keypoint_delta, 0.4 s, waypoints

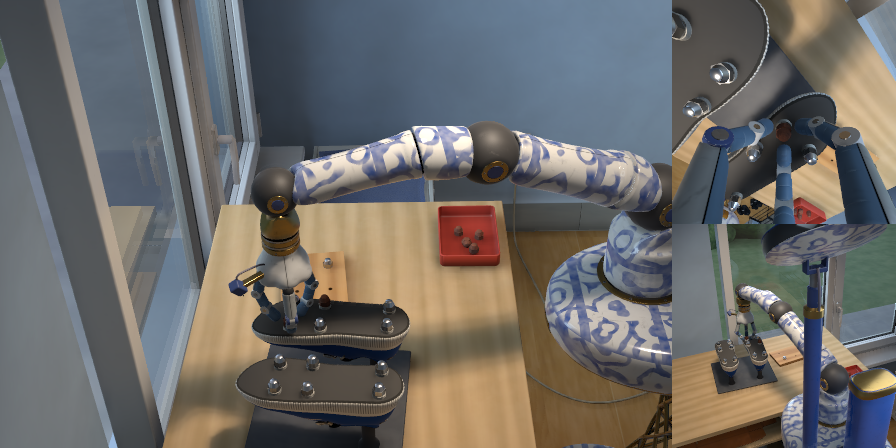R -140 1099 1209, -1 100 0, -18 0 98, 30, tips 0 -23 146, 20 11 146, -20 12 146. Base. Camera 1278, -3 60 80, 100 6 0

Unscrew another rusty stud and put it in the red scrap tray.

R500504499461500522538500482t500504500i496498500m504498500 B500500500
